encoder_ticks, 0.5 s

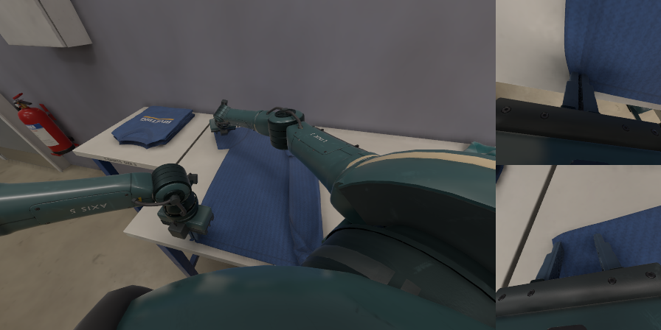R joints 79 24 -95 32 -119 41 48, 759 -365 838, 65 -25 -72, -37 -93 -1, 48. L joints 93 5 -106 104 -91 74 48, 339 -49 834, 0 0 -100, -76 -65 0, 3. Torso joints 343. Base. Head -36 43. Camera 95 -48 1276, 60 -43 -68, -58 -81 0
2943,2322,963,2417,699,2509,2594,48,3101,2109,838,3226,1008,2886,2598,3,343,0,0,2048,1643,2538

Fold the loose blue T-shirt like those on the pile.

2937,2320,966,2406,709,2506,2579,35,3097,2107,835,3222,1007,2884,2596,0,343,0,0,2048,1643,2538
